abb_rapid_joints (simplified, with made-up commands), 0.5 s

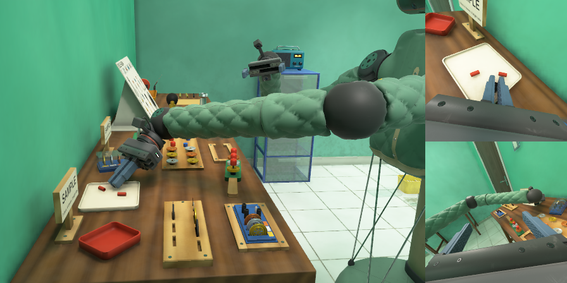R joints 37 47 -22 139 -98 43 11, 595 -94 260, 38 92 -7, 90 -39 -20, 110. L joints 91 28 -102 78 -143 83 100, 1050 229 22, 63 53 -57, 65 -76 0, 8. Torso joints 481. Base. Camera 962 1151 383, -16 -95 -27, -99 16 2
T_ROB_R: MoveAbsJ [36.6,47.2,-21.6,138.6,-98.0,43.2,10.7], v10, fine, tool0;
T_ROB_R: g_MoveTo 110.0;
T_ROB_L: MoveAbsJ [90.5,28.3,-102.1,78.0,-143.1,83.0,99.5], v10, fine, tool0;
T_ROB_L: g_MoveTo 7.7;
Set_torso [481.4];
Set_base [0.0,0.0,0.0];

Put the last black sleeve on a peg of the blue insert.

T_ROB_L: MoveAbsJ [90.4,29.1,-102.2,78.7,-143.3,82.9,99.6], v20, fine, tool0;
T_ROB_L: g_MoveTo 22.7;
